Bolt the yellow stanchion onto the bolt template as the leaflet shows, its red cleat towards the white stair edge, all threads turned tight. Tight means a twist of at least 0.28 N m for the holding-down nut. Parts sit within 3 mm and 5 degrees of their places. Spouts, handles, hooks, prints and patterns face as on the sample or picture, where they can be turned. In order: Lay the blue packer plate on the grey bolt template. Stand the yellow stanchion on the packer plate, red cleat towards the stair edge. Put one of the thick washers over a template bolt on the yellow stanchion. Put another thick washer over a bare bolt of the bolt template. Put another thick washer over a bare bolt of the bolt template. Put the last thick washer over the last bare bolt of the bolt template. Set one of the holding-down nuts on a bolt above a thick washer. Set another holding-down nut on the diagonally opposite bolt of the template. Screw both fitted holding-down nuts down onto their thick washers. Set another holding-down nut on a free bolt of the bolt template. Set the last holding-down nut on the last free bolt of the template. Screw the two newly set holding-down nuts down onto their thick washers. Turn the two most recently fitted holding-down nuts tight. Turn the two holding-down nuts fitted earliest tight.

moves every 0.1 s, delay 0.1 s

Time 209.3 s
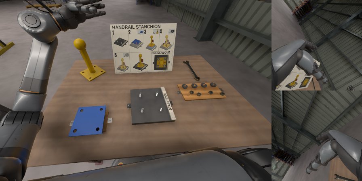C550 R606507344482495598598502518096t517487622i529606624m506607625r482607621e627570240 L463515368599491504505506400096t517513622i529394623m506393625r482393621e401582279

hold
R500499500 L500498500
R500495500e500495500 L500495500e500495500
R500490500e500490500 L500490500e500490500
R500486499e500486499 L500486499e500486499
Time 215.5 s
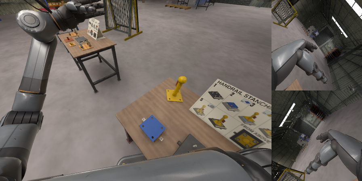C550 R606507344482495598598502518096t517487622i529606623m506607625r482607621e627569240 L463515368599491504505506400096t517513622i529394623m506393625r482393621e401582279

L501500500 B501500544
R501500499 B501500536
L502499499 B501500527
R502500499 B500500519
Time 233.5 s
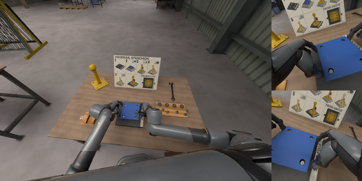C550 R511656328467594503520503598047t517503623i527589624m506544575r487540567e605601266 L471658332538593497501497400046t517497623i527411624m506456575r487460567e434624222

R499505500 L501506499i500500501
R499505500 L501506500t501499501
R499505500 L502506500
hold
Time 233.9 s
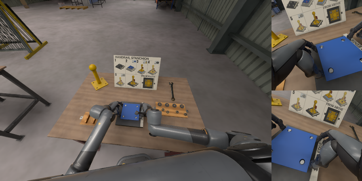C550 R511659328467594503519503598047t517503623i527589624m506544575r487540567e605602265 L471660332538593497501497400046t517496623i527410624m506456575r487460567e434624221

Lt501499500
hold
Rt503501500
Rt503502500 L501501499
R500499499 L499501500
R502499499 L497501500
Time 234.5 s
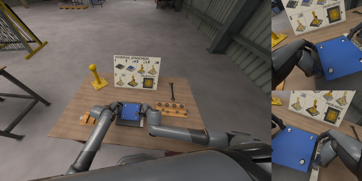C550 R511659328467594503519503598046t517504623i527590624m506544575r487540567e605602265 L471661332538593497501496400046t518496623i527410624m506456575r487460567e434624221

R503499499t502502500 L497501500
R504500500t501502501 L496500500
R504499500t500502501 L495499500t499499500
R505494500t499500500 L494495501
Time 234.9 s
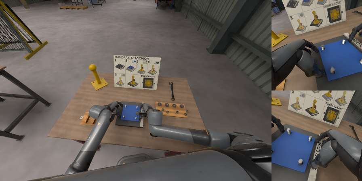C550 R513659328466594503519503598044t519506623i527590624m506544575r487540567e606601264 L470660332538593497501496400045t518496623i527411624m506456575r487460567e433623221

R508484499t498498500 L492484501t499501500
R510473499e512485502 L491472501t499501500
R509466499e513482505 L492466500
R507467499e510485505 L493467500
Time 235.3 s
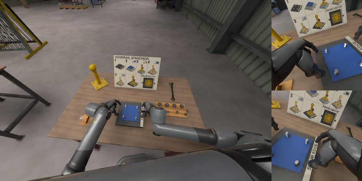C550 R516648328466594504520503598046t517504623i527590624m506544575r487540567e611595265 L466650332538593498501497400045t517496623i527411624m506456575r487460567e430623222

R503480500e505492503 L496480500
hold
hold
hold
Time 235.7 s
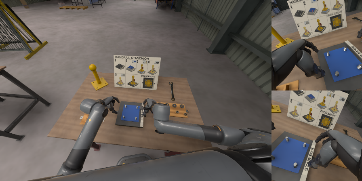C550 R517643328466594503520503598046t517504623i527590624m506544575r487540567e612593266 L465645332538593497501497400046t517496623i527411624m506456575r487460567e430623224

B500500499
B500500490
B500500474
R501500499 L501500501 B500500456
L502500501500501500500 B500500442
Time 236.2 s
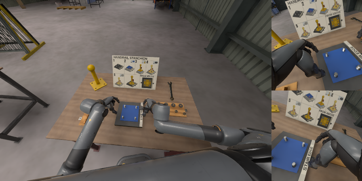C550 R517643328467594503520503598046t517504623i527590624m506544575r487540567e614593263 L465645332538592497501497400046t517496623i527411624m506456575r487460567e430623225

R503500500 B500500434
R502500500500501500500 B500500431
L500500499 B500500432
L500500499 B500500437
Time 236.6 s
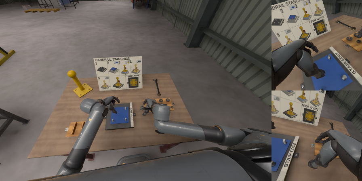C550 R518643327466594504520503598046t517504623i527590624m506544575r487540567e613593262 L465645332538592497500497400046t517496623i527411624m506456575r487460567e429623226

B500500446
B500500460
R499500500 L499500500 B500500477
hold
